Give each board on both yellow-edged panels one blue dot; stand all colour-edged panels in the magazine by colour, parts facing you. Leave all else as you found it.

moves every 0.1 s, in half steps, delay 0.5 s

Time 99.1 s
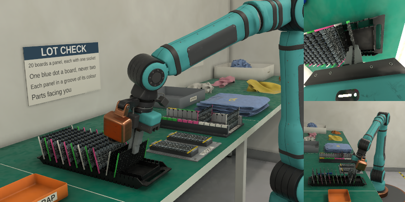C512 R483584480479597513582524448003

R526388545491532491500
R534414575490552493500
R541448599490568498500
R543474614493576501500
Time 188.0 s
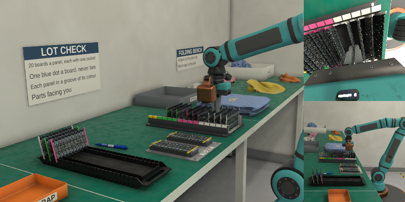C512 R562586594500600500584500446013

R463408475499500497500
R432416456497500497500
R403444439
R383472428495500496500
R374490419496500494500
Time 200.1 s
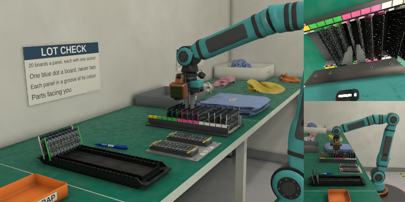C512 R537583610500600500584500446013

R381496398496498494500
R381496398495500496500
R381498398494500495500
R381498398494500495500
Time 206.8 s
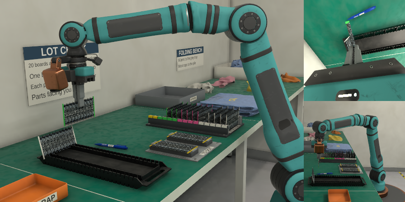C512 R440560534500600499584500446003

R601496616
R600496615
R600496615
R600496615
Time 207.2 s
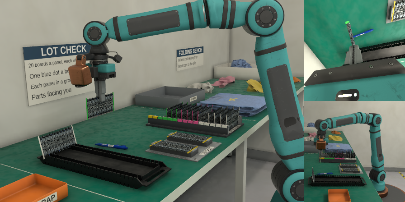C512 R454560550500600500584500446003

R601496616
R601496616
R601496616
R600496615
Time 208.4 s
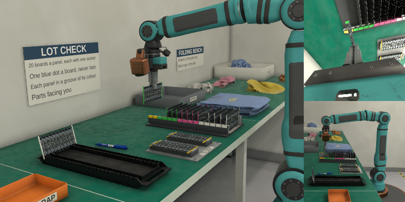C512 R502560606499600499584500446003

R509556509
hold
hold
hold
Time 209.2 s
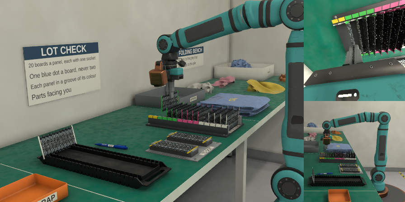C512 R517574623500600500584500446003

R502528501
R502542501
R500546500
R501548498
R503548499
R503536499
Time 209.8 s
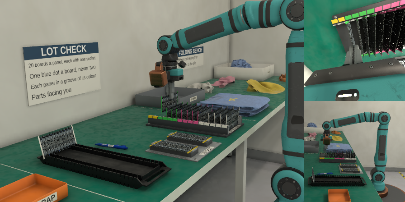C512 R517575623500600500584500446003

hold
hold
hold
hold
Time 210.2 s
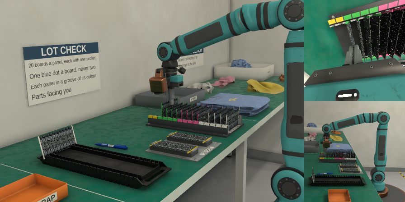C512 R517584623500600500584500446003

hold
R501498498500502500510
hold
hold
hold
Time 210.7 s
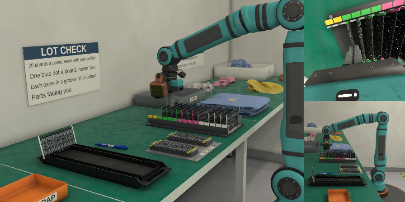C512 R517586623500600500584500446003

R502482501
R500454500
R490426489
R471406467
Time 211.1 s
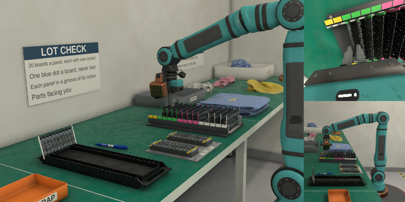C512 R517586623500600500584500445013

R446416440499498497500
R423442417497498497500
R407470399496498494500
R399488393494500493500
R396494390494500493500
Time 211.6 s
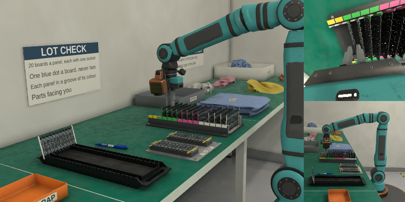C512 R516580623500600500584500445013

R397496388494500493500
R397498388495500496500
R397498388495500496500
R396498390495500496500
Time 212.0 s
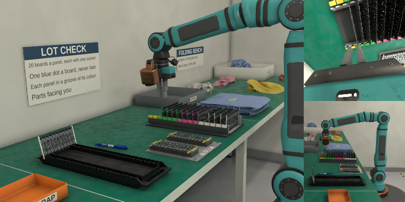C512 R504571610503600499584497446013

R396498390494500495500
R396498390494500493500
R396496390494500493500
R396496390
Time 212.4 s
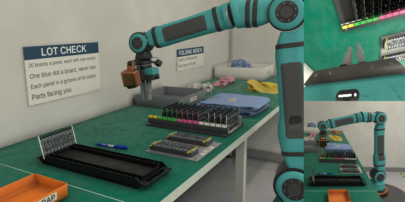C512 R488570594506600497584493446013

R396496390495500496500
R398496391495500496500
R398496391494500495500
R398498391494500495500
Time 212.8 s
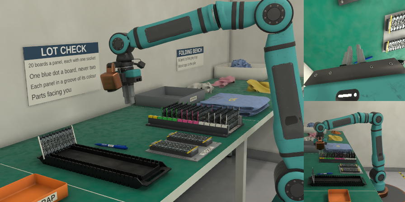C512 R471570577510599494583489446013

R398496391494500493500
R398496391
R398496391496500494500
R398498391495500496500
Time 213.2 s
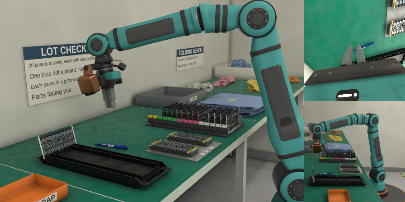C512 R454570560513599492583485446013

R400500391494498495500
R412508403494498495500
R428518422
R452522446497500497500
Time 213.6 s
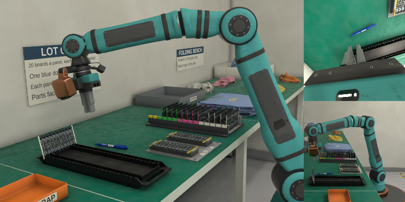C512 R438570543517598490582481447013

hold
R492506488
hold
hold
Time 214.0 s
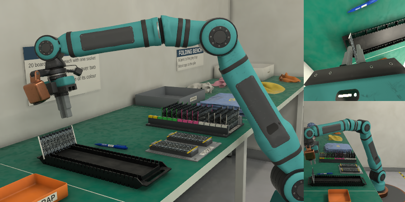C512 R422570527520597488582477448013

hold
hold
hold
R505518498
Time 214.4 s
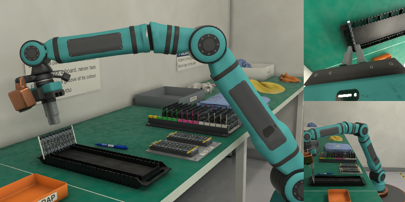C512 R417573521521597487582475448013

R509540495
R512558492
R515558491
R512540492
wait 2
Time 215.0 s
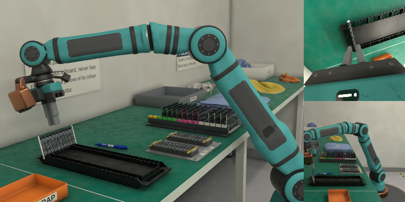C512 R417575521521597487582475448013

hold
R502498501
hold
R502498501500500500486
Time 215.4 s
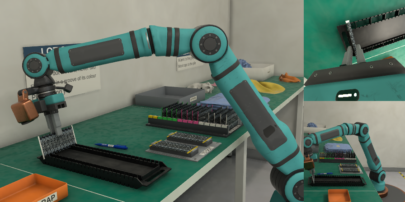C512 R419583520521597487582475448013

hold
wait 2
R503488499501500503500
R503474499504500506500
R503450499508500512500
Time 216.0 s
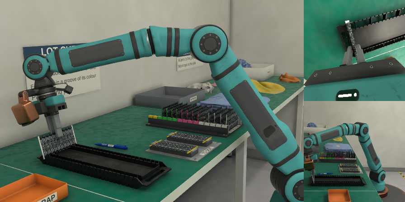C512 R419584520521597487582475448004

R504426500511500518500
R513402506515500526500
R532384517517500530500
R560392533516500529500
R592418550513500521500
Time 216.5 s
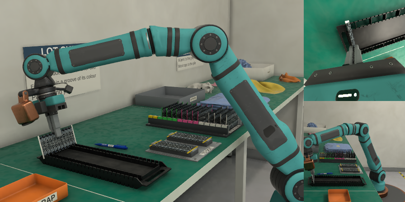C512 R419583520520597487582476448003

R615452565
R629478573
R637492577
R639496576
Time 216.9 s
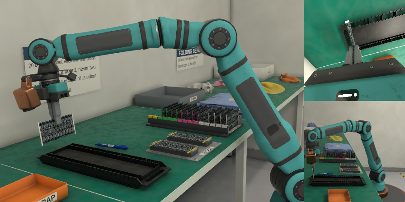C512 R421568521507600495584492447003

R639496576
R639496576
R639496576
R639496576
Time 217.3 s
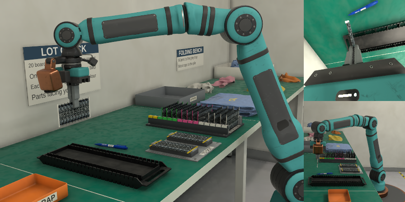C512 R438560531500600499584500446003

R639496576
R637496577
R637496577
R637496577502502501500
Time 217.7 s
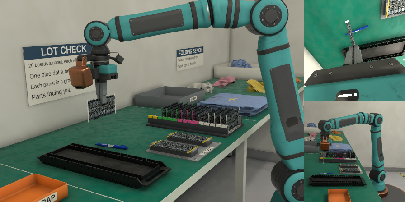C512 R457560541500600499584500446003

R637496575
R639496576
R639498576
R639498576501500498500
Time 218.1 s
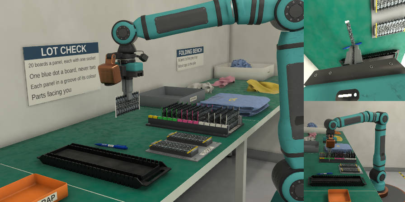C512 R478560553500600499585500447003

R637498577
R637496577
R637496577
R638496578
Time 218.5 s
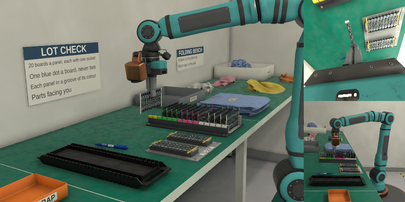C512 R502560566499600500584501446003

R637498575
R637500577
R625518569
R607544559
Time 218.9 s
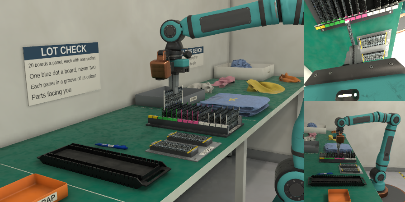C512 R523560578499600499584500446003

R577570543
R546580525
R521570512
R507544503
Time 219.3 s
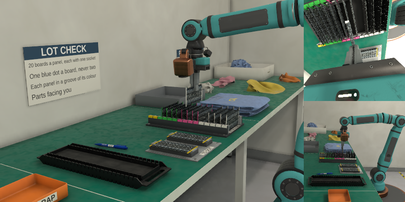C512 R545560590499600499584500446003

hold
hold
hold
hold
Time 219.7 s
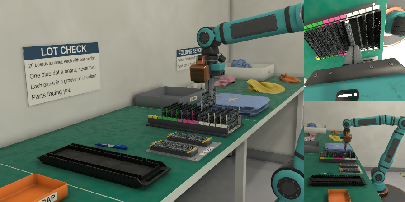C512 R557571597500600500584500446003

hold
hold
hold
hold
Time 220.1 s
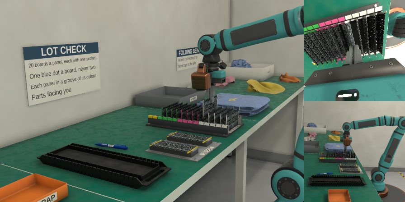C512 R557575597500600500584500446003

R501498498
hold
hold
R499514497
R499530497
R499544497
R501548498
R501548498
R501548498
R501534498
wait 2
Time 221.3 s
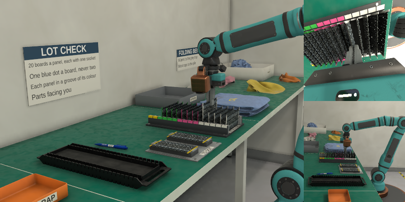C512 R557578597500600500584500446003

hold
R501500498500500500510
hold
R501500498
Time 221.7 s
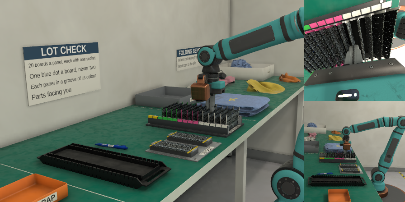C512 R557587597500600500584500446004

hold
R503494499
R503470499
R500442496501498498500
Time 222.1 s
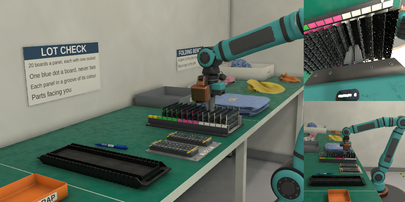C512 R557587597500600500584500446013

R489418475503490493500
R476412450505480485500
R463432426505468478500
R454462411506460472500
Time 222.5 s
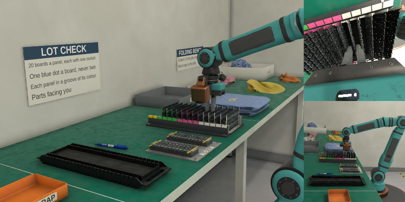C512 R557586597500600500584500446013

R449488403505456469500
R446500397506454468500
R443504393507452466500
R441506388507450464500
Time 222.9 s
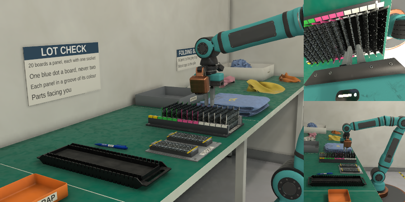C512 R554574591506600502588496453013

R437506386507448464500
R436506384506448463500
R435506381506446461500
R433506380506446461500
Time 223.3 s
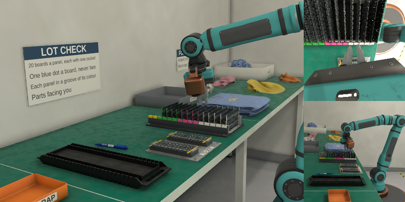C512 R547573578519598508595484472013

R431506379509446460500
R430504378508446462500
R430504378506446461500
R429504380506444461500
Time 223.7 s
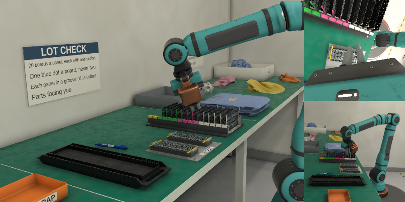C512 R535573559536591521593463500013

R429504380507444459500
R428504382509446460500
R431510386509446460500
R437524397508448462500
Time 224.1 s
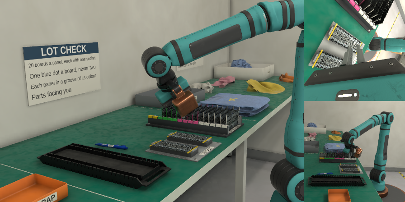C512 R524574540545581538580444524013

R448540415507454466500
R468554448504466476500
R487558479502480486500
R501542498501490494500
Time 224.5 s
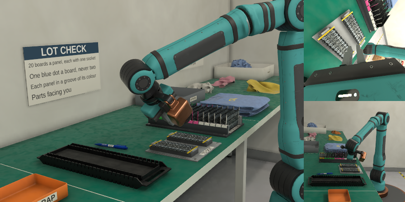C512 R512575522548569555556428542013

hold
hold
hold
hold
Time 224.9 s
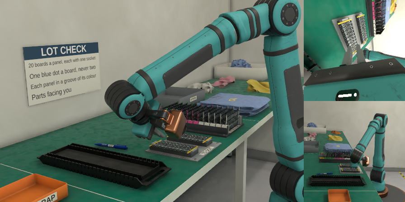C512 R505582512544559567534420549013

hold
hold
hold
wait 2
R504496502
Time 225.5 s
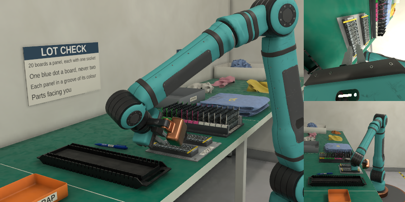C512 R506585512544559568532419550013

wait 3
R503498499
hold
R505502502500500500530
R511510514
R519520526
R524528535
R526530536
R523526532
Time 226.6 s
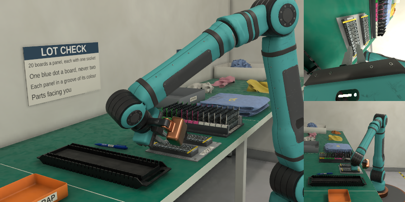C512 R506585512544559568532419550013

R520522529
R517518525
R515514520
R511510514
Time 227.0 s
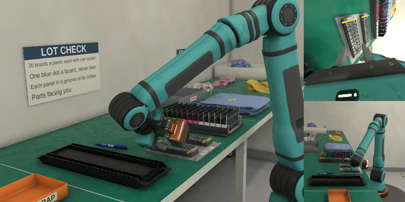C512 R508588515544559568532419550043

R508502506
R505492502502500501500
R503486499
hold
